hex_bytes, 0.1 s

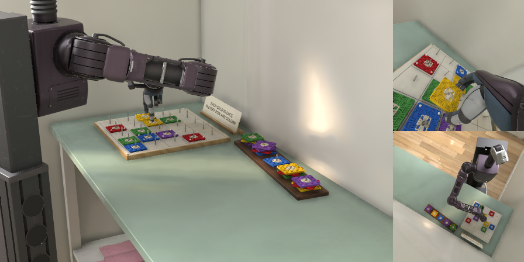R -161 637 1918, 2 100 -1, -21 1 98, 54, tips 12 5 104, 20 72 105, 6 73 105, -9 34 50, -18 35 45. Base. Camera 717, 0 34 94, 100 1 0

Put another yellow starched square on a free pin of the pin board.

8B28F17FC8007E67A781B800800800800800800800800800800800800800800800800800800
